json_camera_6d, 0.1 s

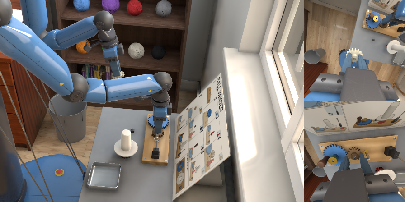R 24 100 1509, -5 75 65, 1 65 -76, 34. L -142 -121 1534, 16 79 60, 0 60 -80, 21. Base. Camera 1124, 6 -76 -65
{"right": {"position": [0.024, 0.100, 1.509], "rotation": [0.999, 0.035, 0.041, 0.008, 0.655, -0.756], "gripper": 0.034}, "left": {"position": [-0.142, -0.121, 1.534], "rotation": [0.987, -0.132, -0.095, 0.004, 0.603, -0.797], "gripper": 0.021}, "base": [0.000, 0.000, 0.000]}

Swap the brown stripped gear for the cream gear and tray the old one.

{"right": {"position": [0.024, 0.105, 1.514], "rotation": [0.999, 0.035, 0.040, 0.008, 0.655, -0.756], "gripper": 0.034}, "left": {"position": [-0.142, -0.121, 1.534], "rotation": [0.987, -0.132, -0.095, 0.004, 0.603, -0.797], "gripper": 0.000}, "base": [0.000, 0.000, 0.000]}
